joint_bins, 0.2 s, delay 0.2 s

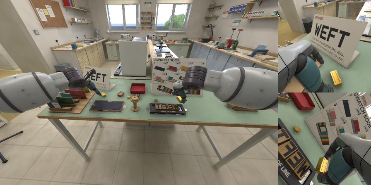R joints 114 68 -85 125 45 -84 48, 685 -345 84, 4 -38 -92, 100 6 2, 28, tips 21 24 153, 23 89 155, 9 56 78. L joints 111 54 -84 103 47 -66 100, 864 247 66, 24 -35 -91, -82 -57 0, 49, tips 21 -10 153, 21 -105 155, 9 -54 93. Torso joints 392. Camera 237 -11 478, 80 -10 -59, -12 -99 0

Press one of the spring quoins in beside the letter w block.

125 126 128 130 126 116 142 27 128 128 128 128 128 128 128 128 128 128 128 128 128 128 128 128 105 128 128 128 128 128 128 128 128 128 128
